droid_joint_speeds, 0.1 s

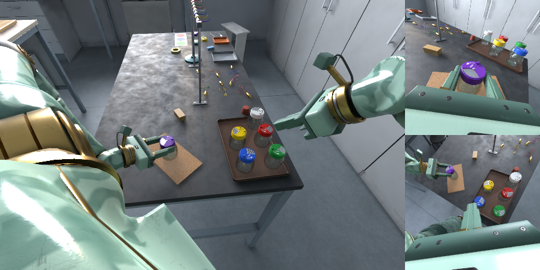R joints 82 -1 -68 76 -117 83 -49, 467 179 272, -6 64 -76, 99 10 0, 0. L joints -2 92 -71 112 -63 -75 -2, 315 465 74, 96 -8 -28, -9 -100 -2, 51. Torso joints 346. Camera 116 60 582, 46 51 -73, 74 -67 0

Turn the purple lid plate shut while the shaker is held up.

[0.00, 0.00, 0.00, 0.00, 0.00, 0.00, 0.00, 1.00, 0.01, -0.02, 0.01, -0.03, -0.01, 0.04, -0.01, 0.37, 0.000]
